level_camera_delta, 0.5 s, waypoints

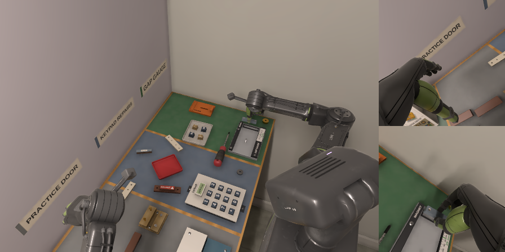R 283 866 897, 0 100 0, 39 0 92, 3, tips 15 33 124, 17 57 125, 6 45 62, -10 42 56, -22 41 51. L -256 703 326, 0 100 0, 89 0 -46, 96, tips 15 12 123, 21 -106 124, 4 -106 125, -13 -107 122, -28 -104 102. Base. Camera 1803, 0 71 70, 100 0 0

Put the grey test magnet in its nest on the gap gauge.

R516524498500503499497t502511497i502489496m500500500r500500500l501500500 L499501500 B500500500
